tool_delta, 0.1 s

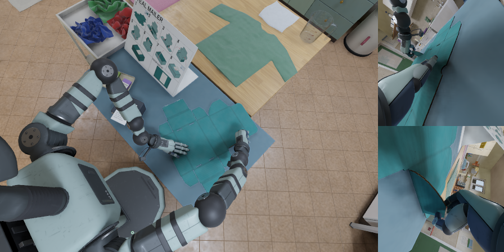R 334 905 270, 72 65 26, -33 -1 94, 0, tips 14 30 91, 16 42 92, 5 38 52, -8 36 47. L -34 978 213, 16 99 0, -98 16 9, 25, tips 47 -87 63, 26 -120 82, 6 -130 84, -12 -121 82. Base. Camera 1814, 5 94 33, 100 -6 0

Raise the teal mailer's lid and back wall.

R488497477500500500500t503517489i504485487m500500501r500500500 L503512515490501504485t500500500i501509508m503519517r502507507 B500500500
